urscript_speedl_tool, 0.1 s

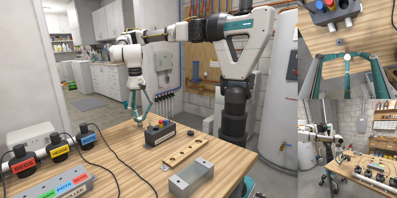R -66 319 709, 0 100 0, -100 0 8, 20, tips 0 -16 199, 14 8 199, -14 8 199. Base. Camera 365, -2 30 95, 100 7 0

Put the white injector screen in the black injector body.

speedl(in_tool([0.009, -0.005, -0.049, 0.00, 0.00, 0.00]), a=5)
rq_move(248)
set_thumb([0.000, 0.000, 0.000])
set_index([0.000, 0.000, 0.000])
set_middle([0.000, 0.000, 0.000])
set_base([0.000, 0.000, 0.00])
